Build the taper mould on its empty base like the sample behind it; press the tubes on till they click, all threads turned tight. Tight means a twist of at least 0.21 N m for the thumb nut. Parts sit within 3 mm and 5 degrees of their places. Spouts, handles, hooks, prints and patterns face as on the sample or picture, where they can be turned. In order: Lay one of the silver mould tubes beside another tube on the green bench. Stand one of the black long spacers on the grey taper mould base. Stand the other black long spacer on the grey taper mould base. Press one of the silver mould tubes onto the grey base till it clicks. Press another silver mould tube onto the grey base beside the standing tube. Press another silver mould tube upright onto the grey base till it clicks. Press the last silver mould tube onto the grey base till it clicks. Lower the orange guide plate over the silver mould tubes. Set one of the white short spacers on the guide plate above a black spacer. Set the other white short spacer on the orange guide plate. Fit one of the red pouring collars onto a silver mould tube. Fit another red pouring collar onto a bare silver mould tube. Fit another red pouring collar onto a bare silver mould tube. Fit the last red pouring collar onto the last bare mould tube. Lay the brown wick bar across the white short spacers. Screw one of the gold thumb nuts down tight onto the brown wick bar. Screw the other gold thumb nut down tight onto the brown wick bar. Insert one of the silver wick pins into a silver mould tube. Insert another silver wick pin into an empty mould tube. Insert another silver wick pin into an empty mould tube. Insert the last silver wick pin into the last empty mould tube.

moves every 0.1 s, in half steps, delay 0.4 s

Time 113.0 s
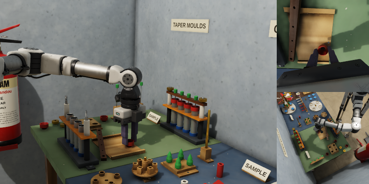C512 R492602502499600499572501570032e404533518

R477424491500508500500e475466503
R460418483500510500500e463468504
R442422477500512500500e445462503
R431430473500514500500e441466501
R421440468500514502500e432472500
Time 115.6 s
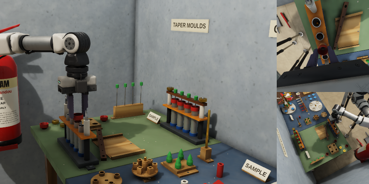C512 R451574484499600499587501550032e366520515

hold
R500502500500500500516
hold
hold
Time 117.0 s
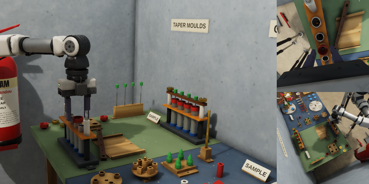C512 R451572484499600499587501550054e366519515

R475462602e462474479
R475482606e469494486
R477514604e475490487
R476542598e477498489
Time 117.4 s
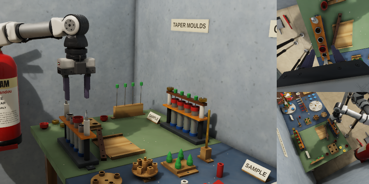C512 R448557496499600499587501550054e359511511

R480568582e482522498
R484590565e487546504
R490604545
R494608532
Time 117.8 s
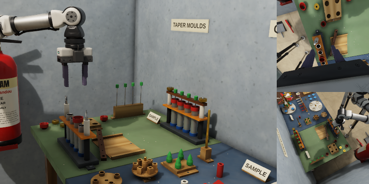C512 R443556517499600499587501550054e354509508

R496602520
R497594512
R500576504
R500560502
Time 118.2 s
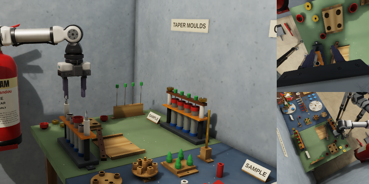C512 R440574529499600499587501550054e352519509

R500534500
hold
hold
hold
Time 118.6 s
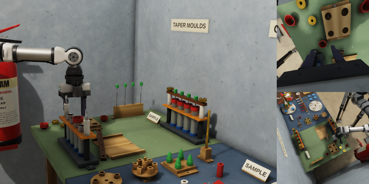C512 R439592531499600499587501550054e352527510

hold
R500522500
R500542500
R500548500
R500536500
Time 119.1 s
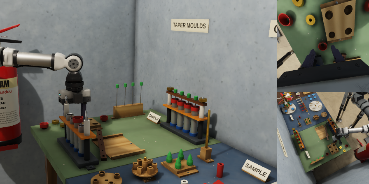C512 R439595531500600499587501550054e352528510

R498520500
R500508500
hold
R500500500500500500468
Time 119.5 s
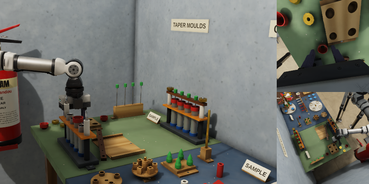C512 R439602531499600499587501549054e352532510

hold
hold
hold
hold
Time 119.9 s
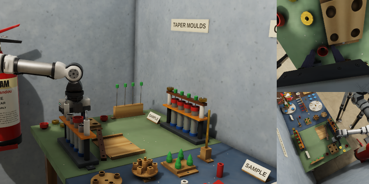C512 R439604531500600499587501549054e352532510

hold
hold
hold
R500474500
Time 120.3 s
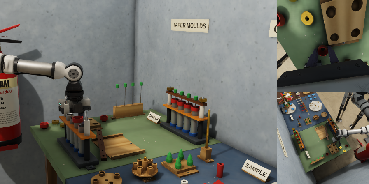C512 R439604531499600499587501550033e352532510

R500444500
R500416500
R500404498
R501396488e499456496
R501394476e497454494
R500396464
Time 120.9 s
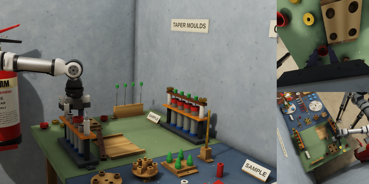C512 R439597531500600500587501550033e352527510

R501400458
R502404450
R503410444
R504420432
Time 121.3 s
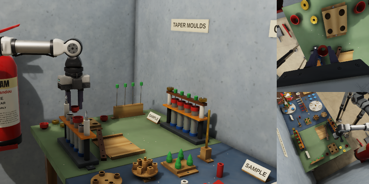C512 R439575528500600500587500550033e351517509

R503442424
R503498428
R503554442
R502584466
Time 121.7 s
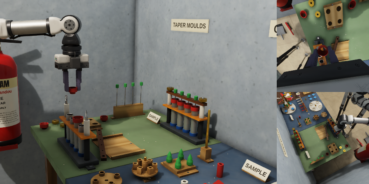C512 R440556517500600500587500550033e351507506

R502584482
R501572494
R500556496
R500532500
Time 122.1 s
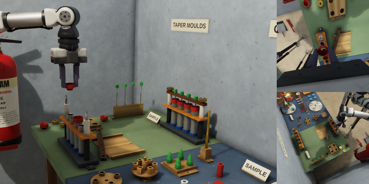C512 R441558504499600500587501550033e351508507

R500512500
hold
hold
hold
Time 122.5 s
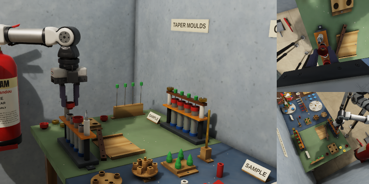C512 R441572502499600499587501550033e351513508

R500502500
R500506500
R500512500
R500512500
R500512500
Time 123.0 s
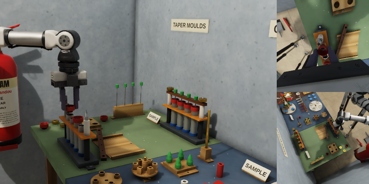C512 R441572502500600499587501550033e351514508

R500512500
R500512500
R500510500
hold
